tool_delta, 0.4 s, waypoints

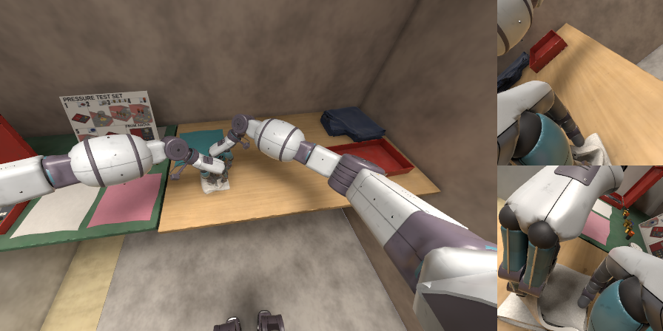R -135 652 534, -2 100 -9, -99 -3 -12, 23, tips 22 28 153, 23 87 155, 9 54 93. L -140 638 444, 3 99 10, -99 4 -11, 11, tips 22 -35 154, 23 -80 155, 9 -54 93. Base. Camera 698, 0 77 64, 100 0 0

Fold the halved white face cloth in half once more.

R501500500500500500491t500506500i500494500m500500500 L500499501500500500489t500492500i502511500m500500499 B500500500
